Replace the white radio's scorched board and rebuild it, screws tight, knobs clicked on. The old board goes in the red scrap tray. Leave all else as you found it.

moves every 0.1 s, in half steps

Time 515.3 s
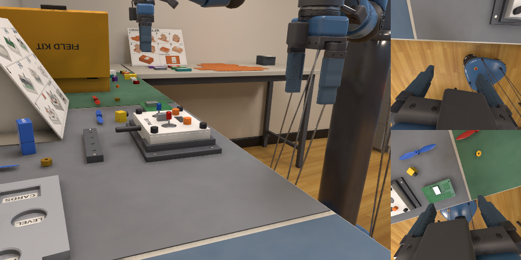C518 R461516497500600500479500598094e531468534 L550528383500600500478500598094e598492443

R500500500500500500460 L500500500500500500460
R510502502497498503460 L497500512500500500460
R526506504493494511460 L493500529500500500460
R548514508489490520500 L489502553500500500460
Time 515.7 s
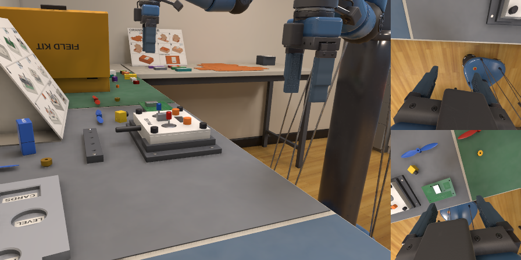C518 R465517497494600496476502597081e535472536 L549528388500600500478500598070e599493444

R567520511485486527460 L485504577500500500460
R583522515482482532460 L481504592500500500465
R591522517481480536460 L478504597
R593522515479480536460 L477506601
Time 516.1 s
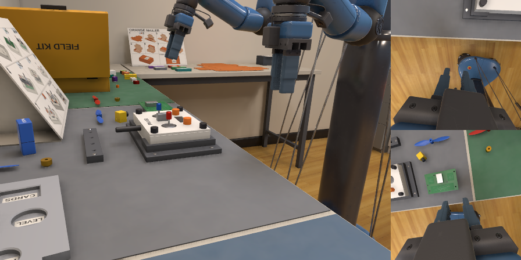C518 R483522500471594480461507592024e562490549 L544529408500600499478501598028e604494453

R594522513478480538469 L475508601
R594522513478480538500 L475508601
R594522513478480538500 L475506601
R591520515479482536500 L475506601
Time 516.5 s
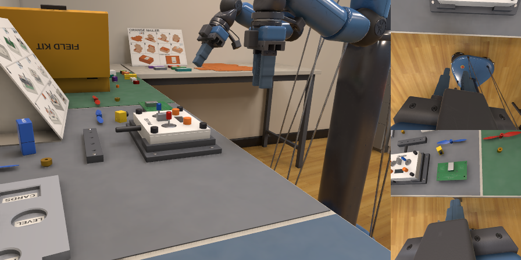C518 R504527503450577460445508583000e595495569 L539531431501600499478501598028e609495458

R589518514479482534500 L475506601
R574514510482484529500 L475506599
R552510507488488522500 L476506595
R530506503493494513500 L478506579
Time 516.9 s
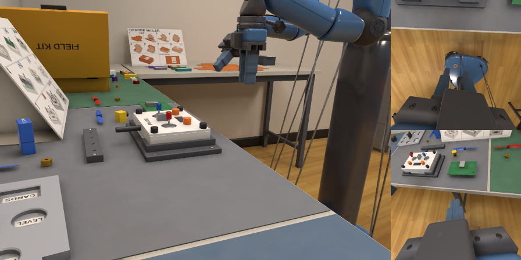C518 R519529506442561447436505577000e615489585 L534532452500600499478501598028e610495459

R510504500 L482504555
L490502532
hold
L500500502
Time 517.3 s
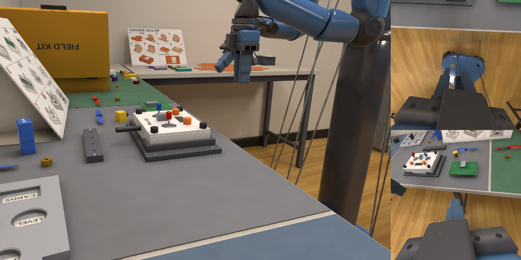C518 R519530506441560446436506576000e616488587 L532533458500600500478500598028e609495459

hold
hold
B501502500
R500500500 B506508501
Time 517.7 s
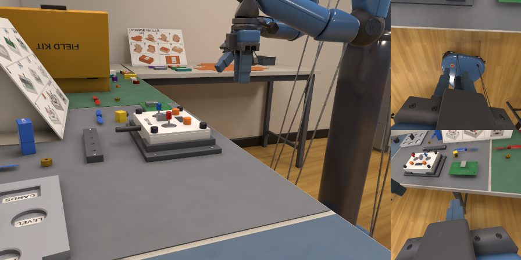C518 R519529505441560446436506576000e616488586 L532532458500600500478500598028e609495459

L499500498 B512517502
B518527502
B523535503
B528541503
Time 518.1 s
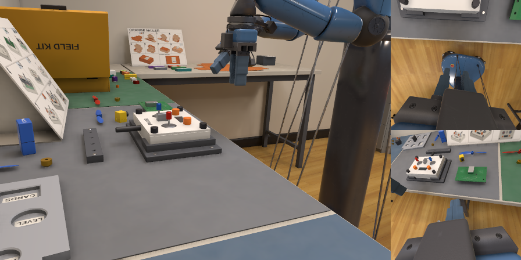C518 R513529490442560445435506576000e611488574 L527532443500600500477500597028e604495447

B531546504
B534550504
B535552505
B536553505
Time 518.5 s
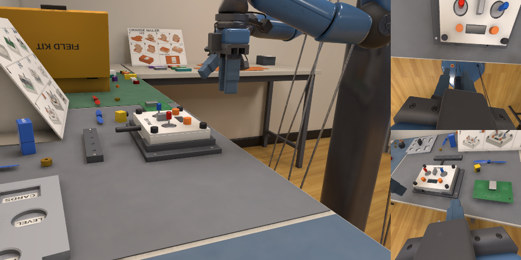C518 R503530463443560445434506575000e600488549 L517533415500600500476500597028e595495422

B535553505
B534551504
B532548504
B529543504
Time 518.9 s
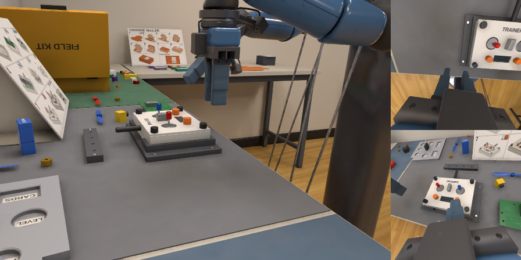C518 R494530435443561444433506574000e590488523 L509533388500600500475500597028e587495396

B525536503
B520528502
B514520502
B508512501
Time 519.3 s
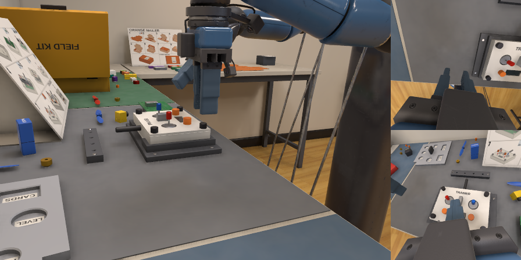C518 R489530421444561444432506574000e584488508 L504533374500600500474500597028e582495380

hold
hold
hold
hold
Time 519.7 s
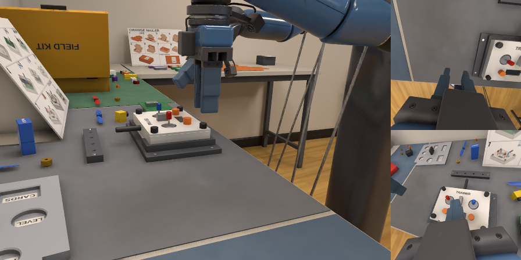C518 R490529422444560444432506574000e583488507 L505532375500600500474500597028e581495379

hold
hold
hold
hold
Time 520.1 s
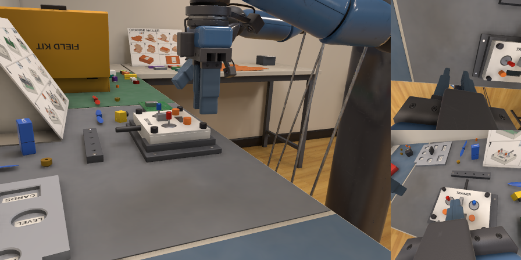C518 R489530421444561444432506574000e583488507 L504533374500600500474500597028e581495379

hold
hold
R500506500e500506500 L500506500e500506500
R500518500e500520500 L500520500e500520500
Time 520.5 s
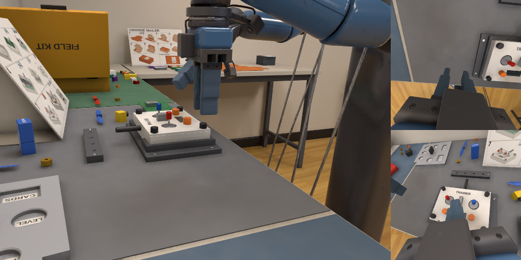C518 R490531422444560444432506574000e583488507 L504534375500600500474500597028e581495379

R500528498e500530500 L500528498e500530500
R500526500e500526500 L500524500e500526500
R500512500e500514500 L500512500e500514500
hold
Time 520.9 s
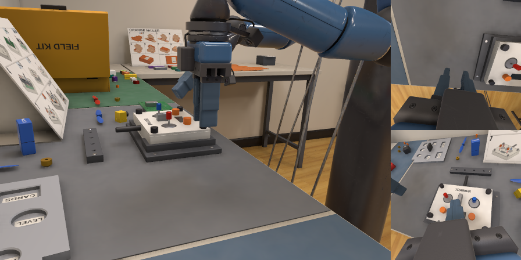C518 R490535422444560444432506574000e583493507 L504538374500600500474500597028e581501379

hold
R500500500
L500500500
R500500500500500502500 L500500502
R511502499493492513500 L497502514500490500500
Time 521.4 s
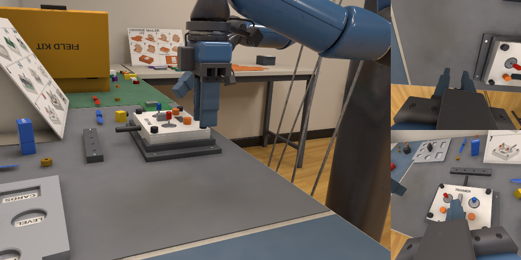C518 R490535422443560444432505574000e583493507 L504538375500600500474500597028e581500379

R521504497484484523500 L492502531500478500500
R525514498483486525500 L489504553500464500500
R525526500486490521500 L487508569500452500500
R516532502490494514500 L482510580500444500500
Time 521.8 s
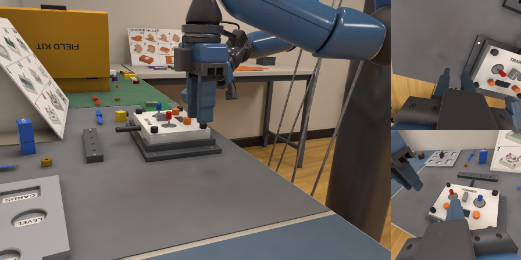C518 R495538421441543432425501566000e588490510 L502539385500600500450500587028e579500380

R504534501 L478510589500436500500
R500522498 L480510590502436500500
R500508498 L481510582502440500500
L486508564502452500500
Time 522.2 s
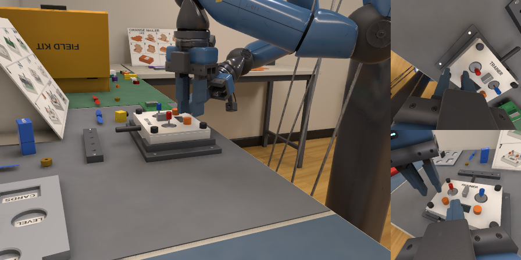C518 R495543421440541431424500565000e588491510 L498542405500600500416501554028e572500383

L491504545502468500500
L496502524500482500500
L498500510
hold
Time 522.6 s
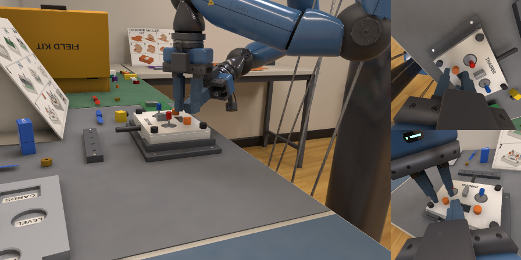C518 R495543421440541431424500565000e588491510 L496542411500600500408501540028e570499384

hold
hold
hold
R500508502 L502512500
R500518502 L502524500
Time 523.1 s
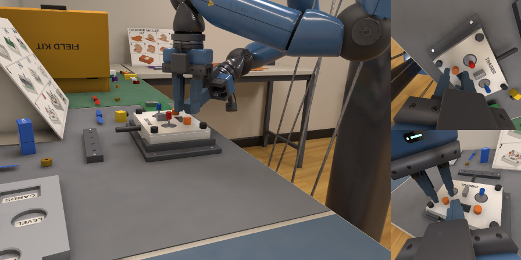C518 R495544421440541431424500565000e588491509 L496543411500600500408500540028e570499384

R500518500 L500528500
R500514500 L500524500501498502472
R500510500 L500514498
R502512500 L500504500500500500500
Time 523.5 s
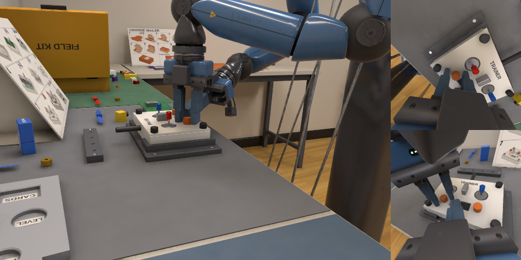C518 R495546421440540431424500565000e587491509 L496549411500600500408499539028e571499384

R503514503502498499500
hold
hold
hold
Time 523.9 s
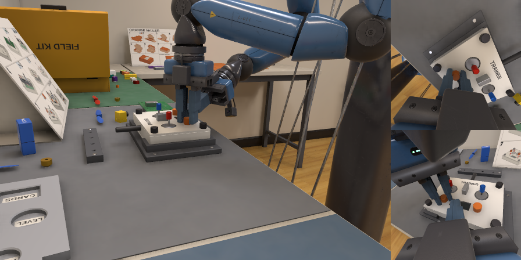C518 R495546421440539430424500565000e587491509 L497549411500600500408500539017e571499384

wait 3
L498500500
L496500499
hold
hold
L498500500
hold
hold
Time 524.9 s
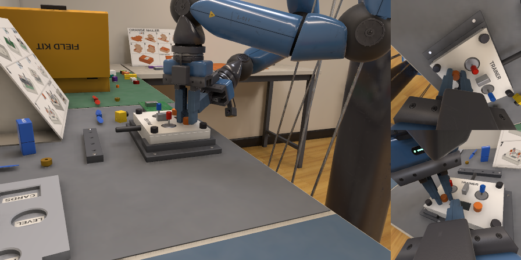C518 R495546421440539430424500565000e587491509 L496549411500600500408500540017e571499384

L498494500
L498490500
L498484500
L498482500
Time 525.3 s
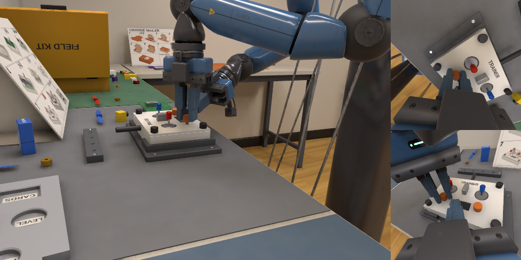C518 R495546421440539430424500565000e587491509 L496546411500600500408500539017e570499384

L498480500
L500482500
L500488500
hold
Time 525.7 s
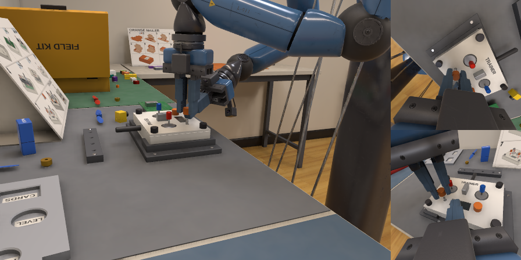C518 R495546421440539430424500565000e587491509 L496543411500600500408500539017e570499384

hold
hold
L500492492
L505488481
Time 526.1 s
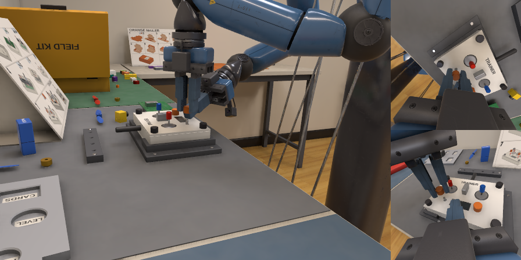C518 R495546421440539430424500565000e587491509 L497541410500600500408500539017e570499384

L514502462
L521522441
L528534422
L530540415
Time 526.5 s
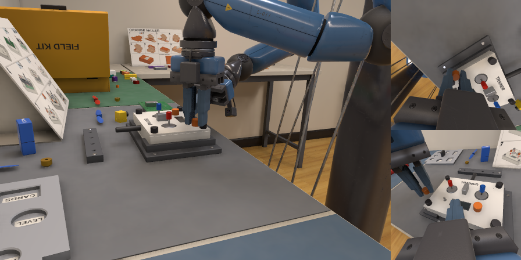C518 R495546421440539430424500565000e587491509 L502547396500600501408500539017e578500381

L528546420
L525548434
L514546460
L504538483
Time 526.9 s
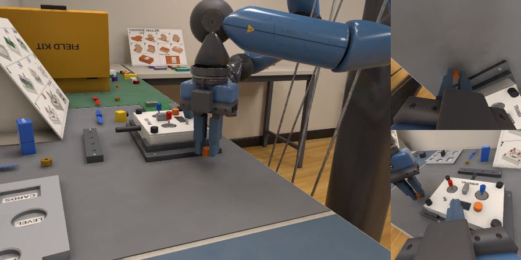C518 R495546421440539430424500565000e587491509 L506557384500600500408500539017e586500379

L500520494
L500506500
hold
hold
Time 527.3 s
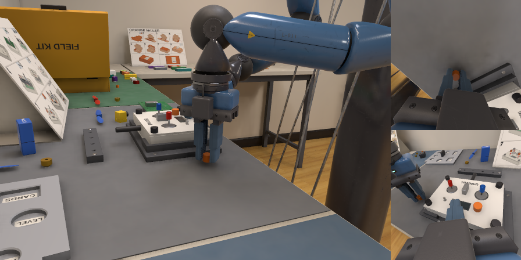C518 R495546421440539430424500565000e587491509 L507558383500600500408500539017e586500379

L498508500500502500500
L498514500500502500511
L498510500
hold
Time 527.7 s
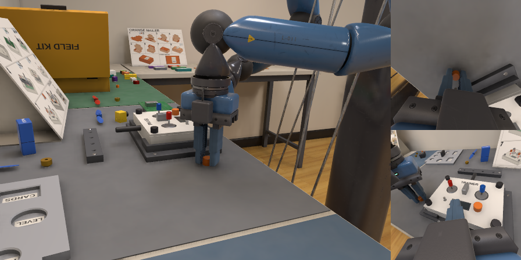C518 R495546421440539430424500565000e587491509 L507560383500600500408500540018e586500379

hold
hold
hold
L498484500
L498468501
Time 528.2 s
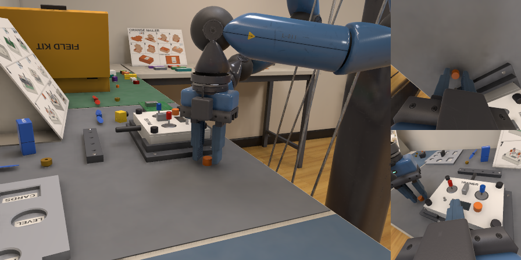C518 R495546421440539430424500565000e587491509 L507558383500600500408500540028e586500379

L496456509500508500500
L491452520500520500500
L483458541500548498500
L477464560500578498500
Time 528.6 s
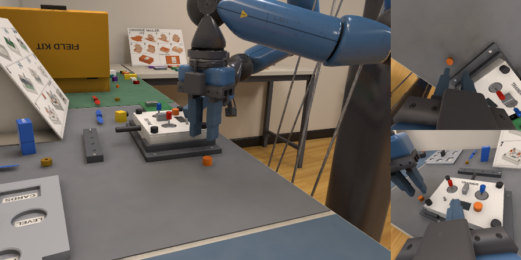C518 R495546421440539430424500565000e587491509 L504548390500600500423500564028e583501379

L471468573500592500500
L468472577500594500500
L468472579500596500500
L470470579500596498500
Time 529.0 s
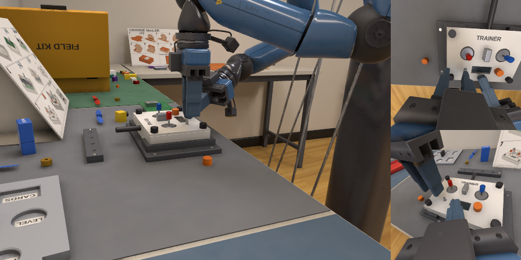C518 R495546421440539430424500565000e587491509 L497541408500600500486500599028e573500383

L470470579500596498500
L468472577502596500500
L469478573502594500500
L476488564500586500500
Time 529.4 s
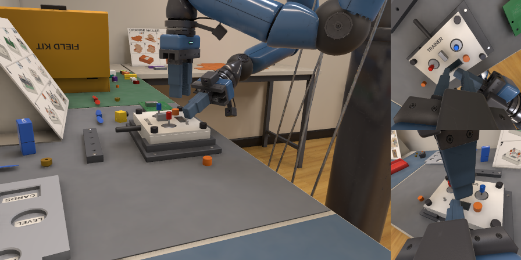C518 R495546421440539430424500565000e587491509 L491536424500600500555500583028e562497390

L482506547500564500500
L486524532500538500500
L492532516502516500500
L497532505
